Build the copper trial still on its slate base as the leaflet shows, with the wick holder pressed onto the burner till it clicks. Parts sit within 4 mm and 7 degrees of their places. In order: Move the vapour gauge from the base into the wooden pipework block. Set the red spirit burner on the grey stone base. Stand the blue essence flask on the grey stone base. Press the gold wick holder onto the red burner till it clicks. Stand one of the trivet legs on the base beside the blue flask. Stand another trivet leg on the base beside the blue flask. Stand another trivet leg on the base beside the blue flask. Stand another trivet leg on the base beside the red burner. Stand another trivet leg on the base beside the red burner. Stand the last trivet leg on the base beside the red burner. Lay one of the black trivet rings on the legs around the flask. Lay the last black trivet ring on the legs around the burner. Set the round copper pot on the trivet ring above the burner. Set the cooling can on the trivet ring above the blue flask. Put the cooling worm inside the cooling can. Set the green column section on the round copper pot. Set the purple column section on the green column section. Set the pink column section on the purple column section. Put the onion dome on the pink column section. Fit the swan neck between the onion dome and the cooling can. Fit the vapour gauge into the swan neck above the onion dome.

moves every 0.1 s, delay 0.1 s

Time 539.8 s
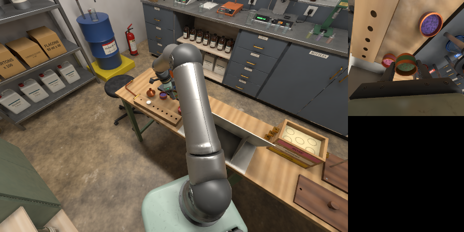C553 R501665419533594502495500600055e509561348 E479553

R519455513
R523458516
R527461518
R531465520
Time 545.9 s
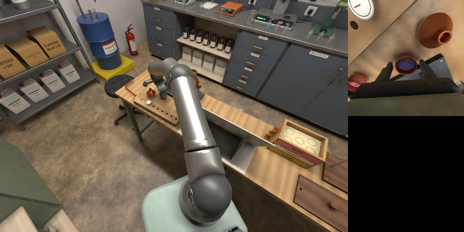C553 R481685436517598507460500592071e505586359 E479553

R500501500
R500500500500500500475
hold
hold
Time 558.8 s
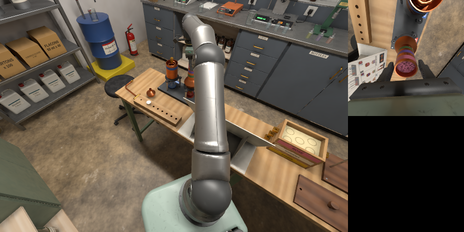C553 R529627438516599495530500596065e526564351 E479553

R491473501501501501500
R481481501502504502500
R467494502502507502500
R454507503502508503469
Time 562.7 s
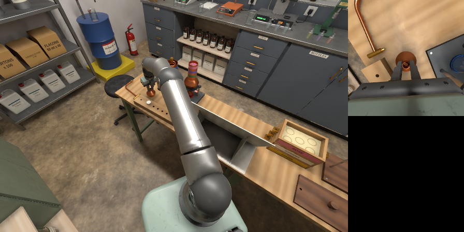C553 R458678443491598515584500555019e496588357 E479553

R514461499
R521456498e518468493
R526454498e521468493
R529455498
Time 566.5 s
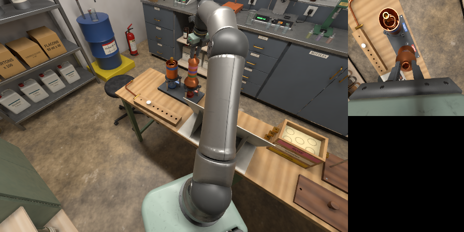C553 R528611438491598515584499555029e534548339 E479553

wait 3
R500498500
R500491500e501492500
R500484500e501484500
R500481500e501480500
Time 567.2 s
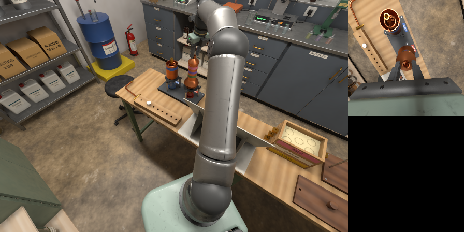C553 R528610438491598515584499555029e534550339 E479553

R499485500e501483501
R500492500e500490501
R500498500
hold
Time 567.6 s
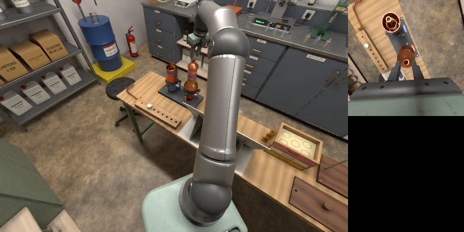C553 R528611438491598515584499555029e534549339 E479553

hold
hold
R499490499498504502496
R496481498496508504500
R489477496495511506500
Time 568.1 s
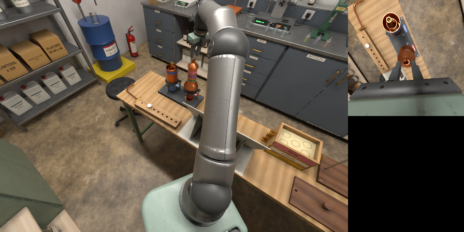C553 R528610438490599514585501553025e534549339 E479553

R482479494494513508500
R476486492494515509500
R473495492494515509500
R472501493493515508500
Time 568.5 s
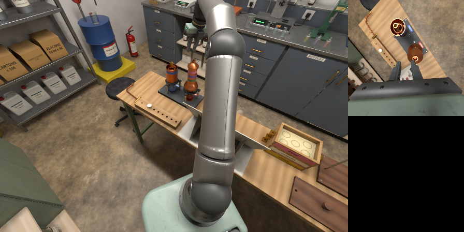C553 R521601435482598509593514535025e532550340 E479553

R473505495493515508500
R475508497493515509500
R476508497494515509500
R477509497494515508500
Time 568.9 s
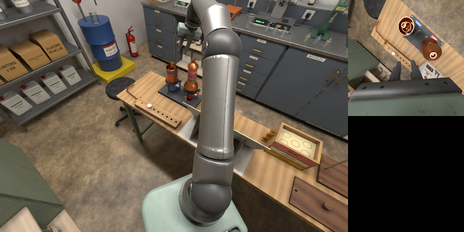C553 R509603433471595504595529510025e530550340 E479553

R477509498494515508500
R479510499493515509500
R480510500493514509500
R480510499494514508500
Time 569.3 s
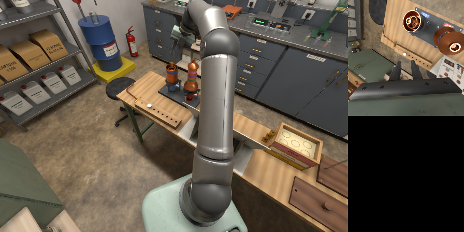C553 R499607432459591503590541485025e529549340 E479553

R480510500494515508500
R480510500494515508500
R481511501494515508500
R481510501494515509500
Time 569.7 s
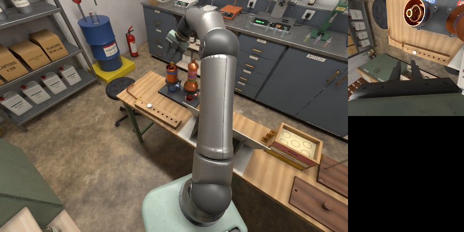C553 R490612432449586505578549461025e528549340 E479553

R482510502493515509500
R482511503493515508500
R481511502494515508500
R482511502494515508500
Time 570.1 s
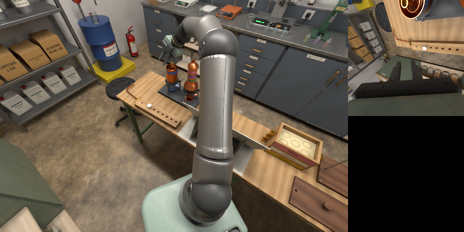C553 R482616433440580509560552440025e528549340 E479553

R483511503494515509500
R483511503494515509500
R483511503494515508500
R483511503494515508500
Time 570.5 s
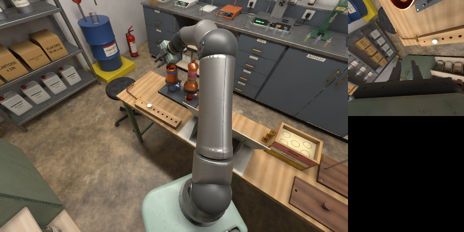C553 R474621434433572517537552423025e528549340 E479553

R483512504493515508500
R483512504493515508500
R482512504494515509500
R483512505494515509500
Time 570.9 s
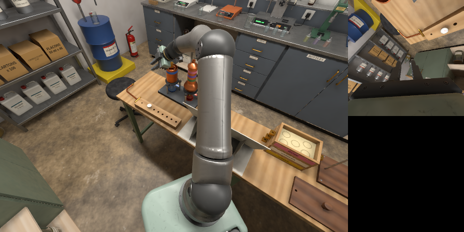C553 R466627436429566525512547412025e526550341 E479553

R484513505494515508500
R483514505494515508500
R483513505494515508500
R483514506494515508500
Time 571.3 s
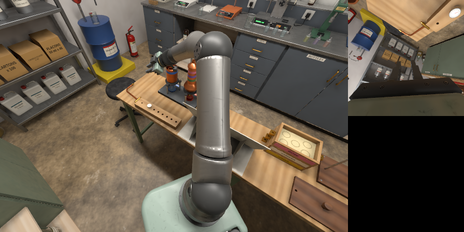C553 R458632438428559536486538409025e526552343 E479553

R482515506494515508500
R482516506493515508500
R482515507494515509500
R483514506495513508500
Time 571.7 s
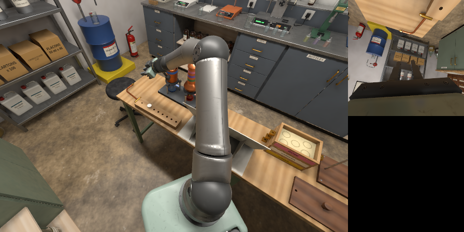C553 R451639441431555547461525412025e525557346 E479553

R486513506495511506500
R486513505495510506500e500516510
R484517505495511506500e478508505
R481519507495512506500e459503501
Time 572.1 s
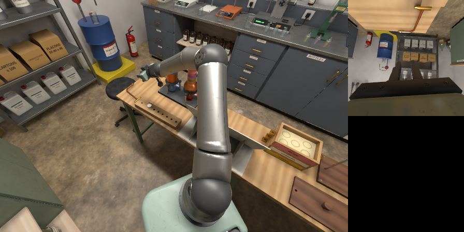C553 R444645443434552555443513419025e528565351 E479553

R475522510497511505500e454510502
R471528513498507504500e456522506
R467534514499504502500e461533509
R465536513e467539510
